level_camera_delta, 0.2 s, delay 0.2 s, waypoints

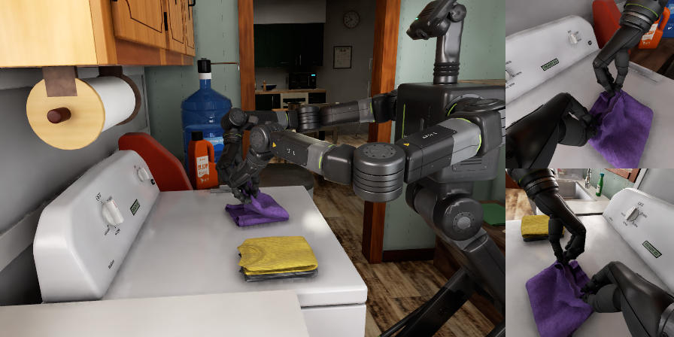R -44 365 1139, 40 91 -13, -62 16 -77, 0, tips 15 43 124, 22 53 126, 2 50 126, -12 47 122, -27 49 109. L -11 363 1037, 26 91 33, 94 -17 -29, 0, tips 15 -40 125, 22 -53 126, 4 -56 124, -12 -48 120, -28 -50 109. Base. Camera 1353, -1 26 96, 100 2 0

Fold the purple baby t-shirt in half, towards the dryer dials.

R492506498501500500500t505536479i496477489m504489494r500500500l499500500 L492507497500499500500t504463480i496525488m500506497r500501500l500500500 B500500500
